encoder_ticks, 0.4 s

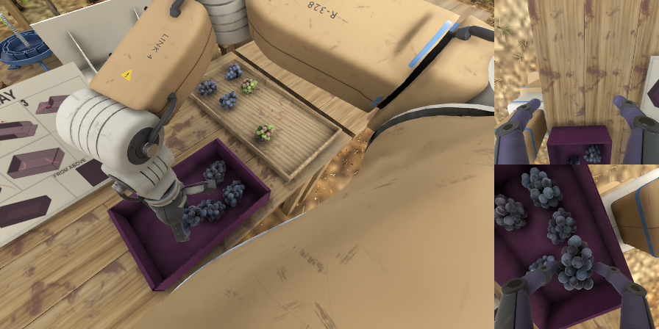R joints 100 -8 -110 105 -67 4 51, 270 -27 101, -1 0 -100, -88 48 1, 52, tips 0 -35 146, 0 34 146. L joints 125 51 -122 131 -73 13 -12, 300 324 190, 0 0 -100, 100 2 0, 111, tips 0 64 146, 0 -63 147. Torso joints 551. Base. Head -40 59. Camera 69 -40 584, 39 -33 -86, -65 -76 0
3189,1955,799,3246,1285,2097,2632,52,0,-35,146,0,34,146,3472,2628,660,3543,1214,2195,1906,111,0,64,146,0,-63,147,551,0,0,2048,1590,2725

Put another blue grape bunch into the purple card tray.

3079,1913,719,3153,1335,2016,2583,36,0,-29,145,0,25,145,3472,2628,661,3544,1215,2195,1906,111,0,64,147,0,-63,147,551,0,0,2048,1590,2725
